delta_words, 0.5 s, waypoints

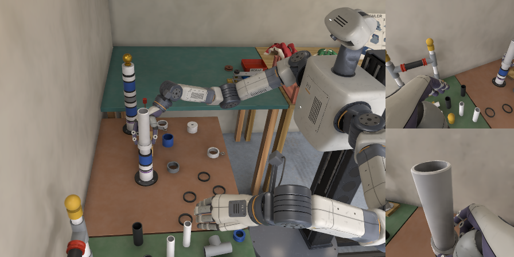R -143 823 992, 6 77 -63, -99 -1 -10, 31, tips 14 15 124, 15 78 126, 6 45 64, -10 42 57, -22 41 52. L 108 647 531, -1 85 53, 100 1 -1, 96, tips 15 12 123, 21 -106 124, 4 -106 125, -13 -107 122, -28 -104 102. Camera 1015, 3 61 80, 100 -5 0

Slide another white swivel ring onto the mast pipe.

R down 26 open 2t500498500i500502500m500500500r500500500l500500501 L right 0
